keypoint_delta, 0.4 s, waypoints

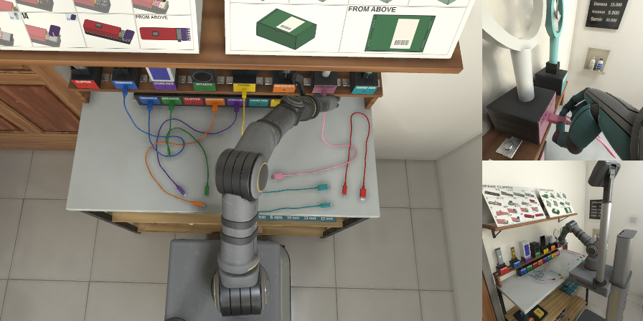R 244 1017 509, 9 79 61, 99 -1 -14, 2, tips 12 28 90, 16 48 93, 6 37 53. Base. Camera 1145, 0 96 29, 100 0 0

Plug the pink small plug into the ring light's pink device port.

R500500500504499498495500500t507524484i506477481m500501499 B500500500
